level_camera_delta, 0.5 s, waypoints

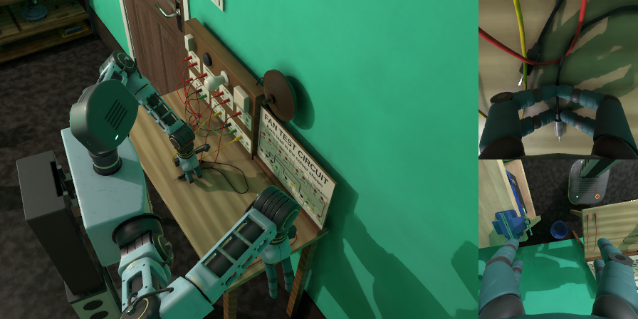R 82 946 479, 0 100 0, -39 0 92, 112, tips 19 -66 131, 19 66 131, -19 66 131, -19 -66 131. L -154 1388 1064, 8 100 4, 48 0 -88, 0, tips 19 4 111, 19 -7 111, -19 -11 108, -19 11 108. Base. Camera 1382, 1 77 63, 100 -2 0

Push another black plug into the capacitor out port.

R500500501 L499501501500500500501t500495495i500507494m500504498r500496498 B500500500
